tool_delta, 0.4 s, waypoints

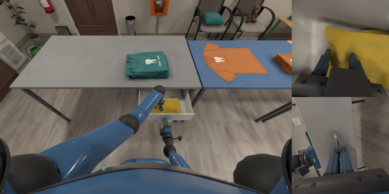R 140 810 341, -1 24 97, 0 97 -24, 8. L 88 824 472, 1 100 9, 100 -1 0, 49. Base. Head 0 56. Camera 1505, 0 83 56, 100 0 0

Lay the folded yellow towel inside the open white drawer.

R501499499501500501495 L499493502501500500511 B500500500 E499500
